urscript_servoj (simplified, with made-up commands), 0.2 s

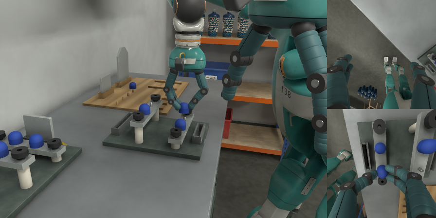R joints 118 63 -98 119 102 -71 117, 406 -134 940, 0 -1 -100, 76 -64 0, 16, tips 0 -16 144, 12 16 146, -12 17 146. L joints 133 69 -107 92 -61 84 -47, 508 232 1074, 0 0 -100, 0 -100 0, 126, tips 0 75 145, 12 -74 147, -12 -74 147. Torso joints 451. Base. Camera 736 435 1180, -40 -84 -36, -91 42 2
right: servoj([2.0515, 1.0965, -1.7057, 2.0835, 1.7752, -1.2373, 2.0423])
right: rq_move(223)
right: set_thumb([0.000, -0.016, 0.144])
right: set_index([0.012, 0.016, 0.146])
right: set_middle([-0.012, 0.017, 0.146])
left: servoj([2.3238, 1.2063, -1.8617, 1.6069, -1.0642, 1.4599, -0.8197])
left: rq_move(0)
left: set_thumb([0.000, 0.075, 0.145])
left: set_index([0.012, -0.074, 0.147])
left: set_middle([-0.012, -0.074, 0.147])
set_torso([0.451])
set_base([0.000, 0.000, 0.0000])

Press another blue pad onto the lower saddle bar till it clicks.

right: servoj([2.0469, 1.0921, -1.7062, 2.0833, 1.7679, -1.2309, 2.0452])
right: rq_move(253)
right: set_thumb([0.000, 0.006, 0.133])
right: set_index([0.012, -0.003, 0.138])
right: set_middle([-0.012, -0.003, 0.138])
set_base([0.000, 0.000, 0.0005])
